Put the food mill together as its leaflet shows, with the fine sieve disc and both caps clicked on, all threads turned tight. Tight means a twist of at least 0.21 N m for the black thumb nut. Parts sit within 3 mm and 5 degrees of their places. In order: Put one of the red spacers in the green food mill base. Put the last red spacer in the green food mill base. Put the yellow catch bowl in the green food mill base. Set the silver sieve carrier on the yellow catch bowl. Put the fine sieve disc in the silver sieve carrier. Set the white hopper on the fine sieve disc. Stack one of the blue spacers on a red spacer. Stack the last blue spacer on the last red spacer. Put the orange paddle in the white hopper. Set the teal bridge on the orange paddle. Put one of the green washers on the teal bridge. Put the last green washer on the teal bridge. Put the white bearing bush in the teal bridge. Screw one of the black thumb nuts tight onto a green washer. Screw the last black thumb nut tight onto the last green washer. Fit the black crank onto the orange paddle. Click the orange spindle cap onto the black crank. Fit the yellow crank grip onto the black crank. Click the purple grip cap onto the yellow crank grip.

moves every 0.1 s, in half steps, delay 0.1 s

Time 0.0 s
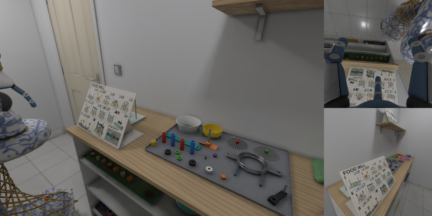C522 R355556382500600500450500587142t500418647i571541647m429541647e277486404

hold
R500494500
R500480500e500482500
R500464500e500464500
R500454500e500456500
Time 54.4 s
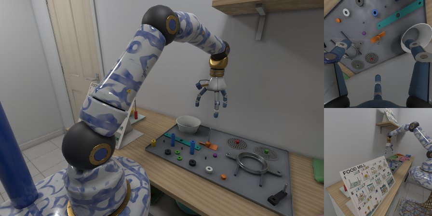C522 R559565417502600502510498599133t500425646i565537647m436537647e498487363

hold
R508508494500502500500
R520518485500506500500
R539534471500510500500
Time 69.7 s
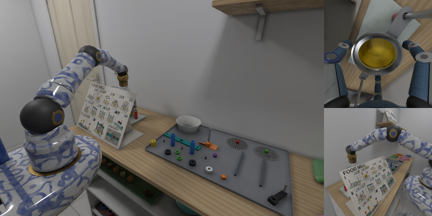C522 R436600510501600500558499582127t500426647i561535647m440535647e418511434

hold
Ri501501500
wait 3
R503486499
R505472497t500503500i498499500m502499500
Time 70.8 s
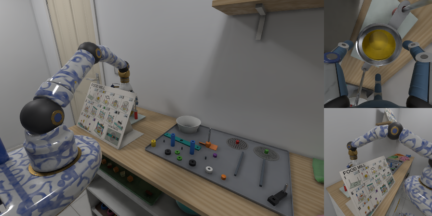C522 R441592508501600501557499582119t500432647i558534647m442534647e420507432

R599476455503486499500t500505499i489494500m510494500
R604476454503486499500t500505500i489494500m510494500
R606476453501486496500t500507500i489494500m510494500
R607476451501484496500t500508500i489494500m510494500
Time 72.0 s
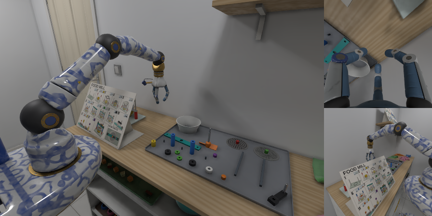C522 R498578482503600505531494595043t500465647i523513647m477514647e447500415

Rt500507498i488494496m512493496
Rt500501500i498499500m502499500
Rt500503499i497498499m504498499
Rt500513495i488493493m513493493 B500497500
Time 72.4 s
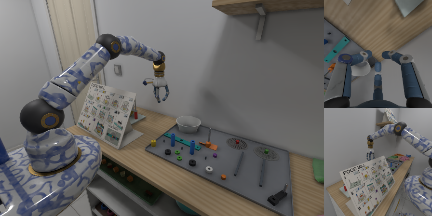C522 R498578481504600505531494595026t500476646i517510645m483510645e447500415

Rt500500501i503502501m497502501 B500492500
Rt500498502 B500486500
Rt500494503 B500480500
B500475500
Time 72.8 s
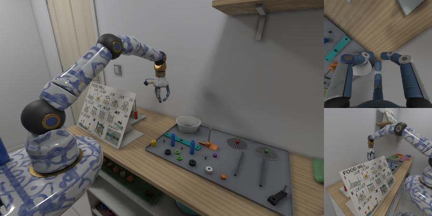C522 R501578480504600505531494595022t500479646i516509645m485509645e449500413

B500470500
B500465499
B500460499
B499456500
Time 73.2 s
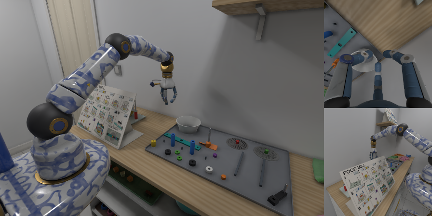C522 R512578472504600505531494595030t500477647i520511646m480512647e460500406

B499452500
B500448499
B500445499
B500443500
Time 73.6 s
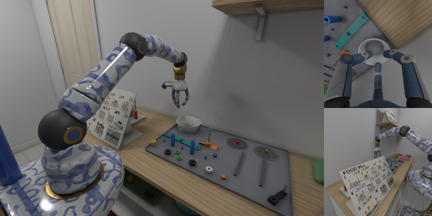C522 R529578460504600505531494595030t500477647i520511646m480512647e477500394

B500440500
B500439499
B499437499
B499437499
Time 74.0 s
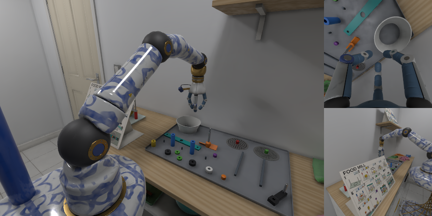C522 R551578445504600505532494595030t500477647i520511646m480512647e499500379

B500437500
B500438500
B500439499
B499440499
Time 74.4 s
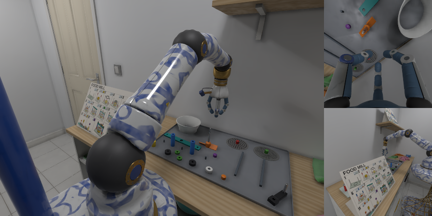C522 R573578429504600505532494595030t500477647i520511646m480512647e521500363

B499443500
B500444500
B500448499
B500452499
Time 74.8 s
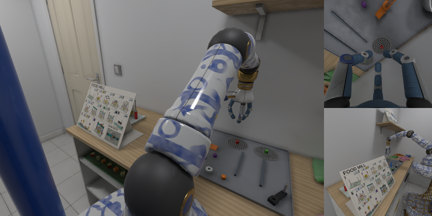C522 R594578414504600506532494595030t500477647i520511646m480512647e542500348

B500456500
B500460500
B499464500
B499469499
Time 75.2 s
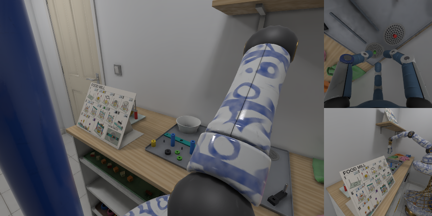C522 R611578402504600505532494595030t500477647i520511646m480512647e559500336

B500475500
B500480500
B500485500
B500491500
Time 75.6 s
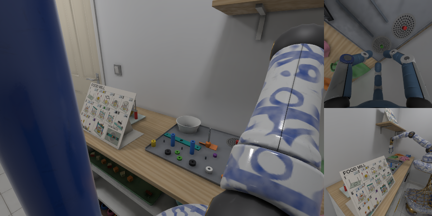C522 R620578396504600506532494594030t500477647i520511646m480512647e568500330

hold
hold
hold
hold
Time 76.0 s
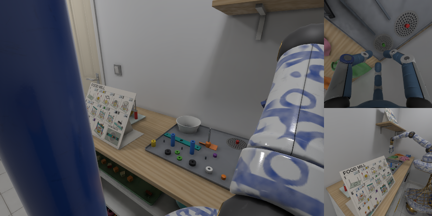C522 R622578394504600505532494595030t500477647i520511646m480512647e570500328

hold
hold
R505512504500498500500
R509530511500494500500
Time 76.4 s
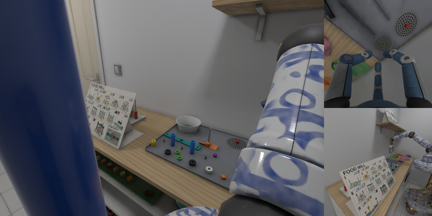C522 R622578394504600505532494595030t500477647i520511646m480512647e570500328

R517558520500490500500
R524580529501486498500
R529592533499484497500
R528588532499486497500
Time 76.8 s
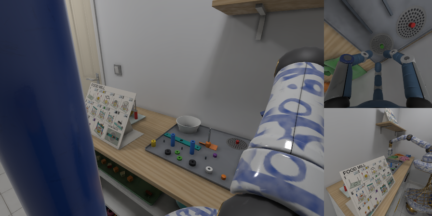C522 R626592399504600505523494597030t500477647i520511646m480512647e574510333

R520566523501490498500
R513538513503494499500
R506516506503496499500
R501508503
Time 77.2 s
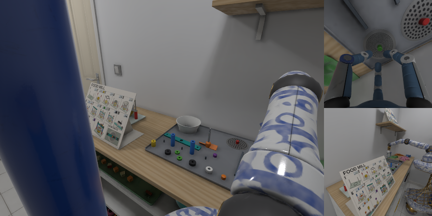C522 R630604403504600505517494598030t500477647i520511646m480512647e578525338

hold
hold
R502498501
hold
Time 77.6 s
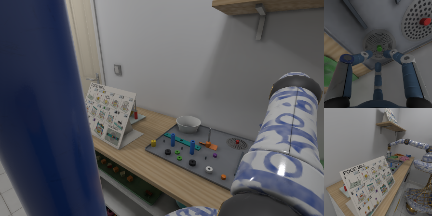C522 R630605404505600505516494598030t500477647i520511646m480512647e578525338

hold
hold
R497510501
R497522503
R496536505
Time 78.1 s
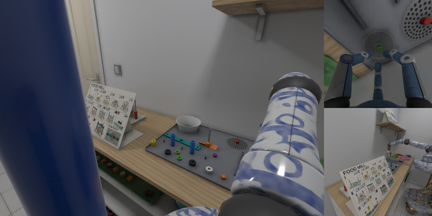C522 R630605404505600506516494598030t500477647i520511646m480512647e579526338

R496546505t500502500i499499500m501499500
R497540503t500504499i495497498m505497498
R497528501t500502500i499499500m501499500
R498514499t500504499i495497498m506496498
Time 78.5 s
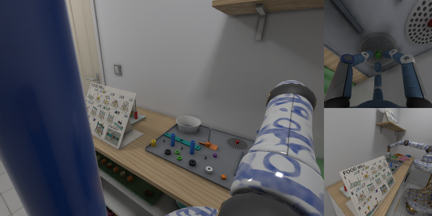C522 R630613405504600505516494598028t500478646i519511646m481511647e579531339

R500504500t500499501i501501501m499500501
hold
Rt500501500i500500501m500500501
Rt500505500i497498501m504498500
hold
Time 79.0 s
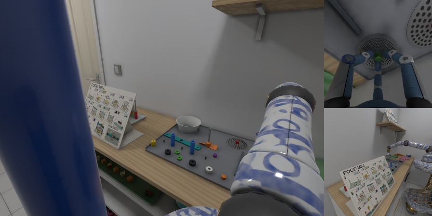C522 R630616405505600506516494598024t500480647i517510646m483510647e579532340

Rt500505500i496498500m505498500
Rt500505500i495497500m504498500
Rt500502499i496498498m503498499
Rt500508496i489494494m510494494
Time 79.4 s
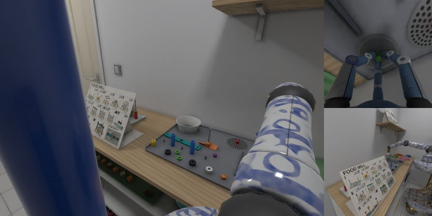C522 R630616405505600506516494598014t500485647i514508647m487508647e579532340

Rt500513492i482489488m517490488
Rt500516491i480488486m520489486
hold
hold
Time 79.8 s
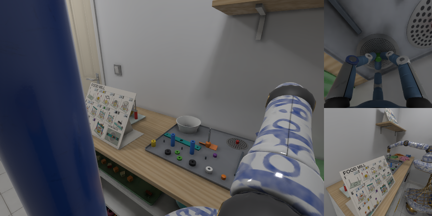C522 R630616405505600506516494598010t500487646i512507646m489506645e579532340

R500486500
R494468500
R469450505500498500500
R438438510500496500500
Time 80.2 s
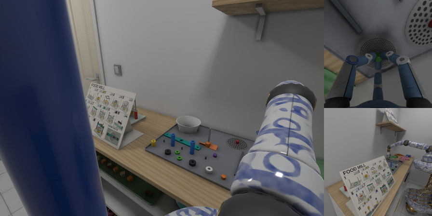C522 R629613405505600506516494598010t500487646i512507646m489506645e578529339

R414428512498494499500
R403424513497492501500
R399424514499492502500
R396424515499494502500
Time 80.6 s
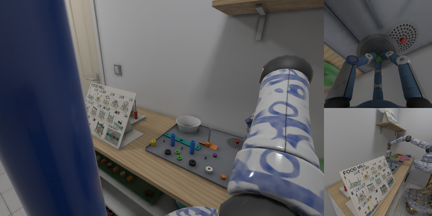C522 R612598408505600505512494599010t500487646i512507646m489506645e569512338

R396424515499494502500
R396424515499494502500
R399424514499492502500
R401426514499492502500
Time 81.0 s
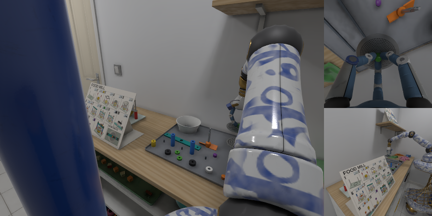C522 R590582411504600506507494600010t500487646i512507646m490506645e556499335

R407432514499494502500
R419440512500494500500
R443456509
R465472505499498502500
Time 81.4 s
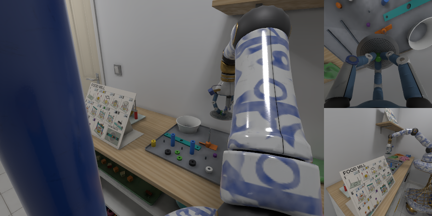C522 R571569414503600506503494600010t500487646i512507646m490506645e546492333

R484488503i481488487m518490488
hold
hold
hold
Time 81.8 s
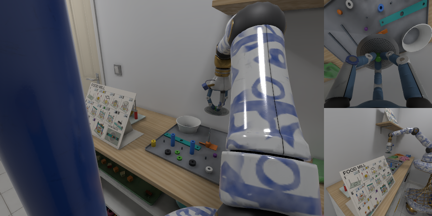C522 R564564415503600506501494600010t500487646i512507646m489506645e545491332

B500501500
B500504500
R500498500 B500509500
B500515500
B500520500
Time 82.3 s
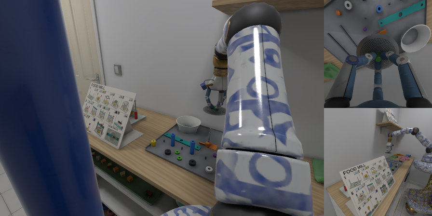C522 R563564416503600506501494600010t500487646i512507646m489506645e543491334

B500524500
B500528501
B500532501
B500536500
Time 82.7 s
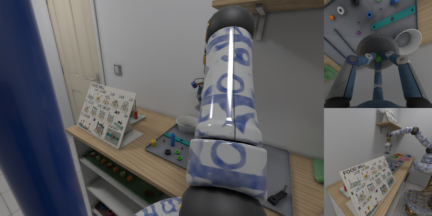C522 R553564423503600506501494600010t500487646i512507646m489506645e535491339

B500540500
B500543501
B500546501
B501548501
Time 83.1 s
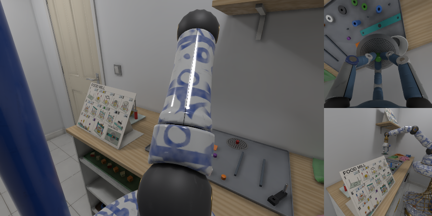C522 R538564433503600506501494600010t500487646i512507646m489506645e521491349

B501550500
B500552500
B500553501
B500553501
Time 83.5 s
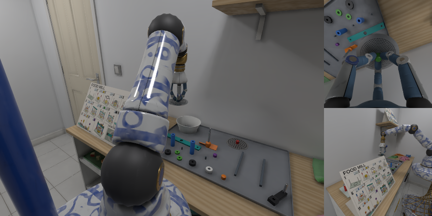C522 R520564446503600506501494600010t500487646i512507646m489506645e503491362

B500553501
B500554500
B500552501
Ri481487487m518490489 B500551501
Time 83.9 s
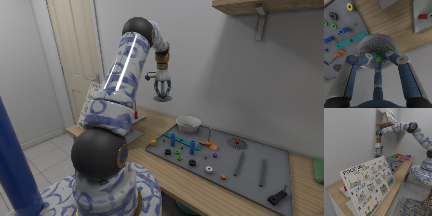C522 R500564460503600506500494600010t500487646i512507646m489506645e483491376

B500549501
B500547500
B500545500
B500541501
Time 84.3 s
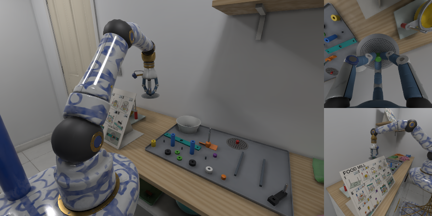C522 R482564472503600506500494600010t500487646i512507646m490506645e465491388

B501538501
B501535500
B500531500
B500526500
